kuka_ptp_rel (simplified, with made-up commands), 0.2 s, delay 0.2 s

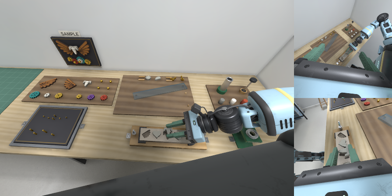R joints 126 64 -144 133 -7 1 -112, 352 -147 75, 21 80 -56, 97 -25 1, 33. L joints 122 32 -40 110 -76 89 18, 400 59 529, 27 -72 -64, -94 -35 0, 110. Torso joints 431. Base. Head -11 51. Camera 175 -15 535, 62 -12 -78, -20 -98 0

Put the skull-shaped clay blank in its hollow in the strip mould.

R: PTP_REL {A1 -0.63, A2 -0.10, A3 0.47, A4 -0.24, A5 -0.07, A6 -0.02, A7 -0.04}
R: GRIP(29.8)
L: PTP_REL {A1 -0.03, A2 -0.03, A3 -0.03, A4 -0.07, A5 -0.03, A6 -0.01, A7 -0.06}
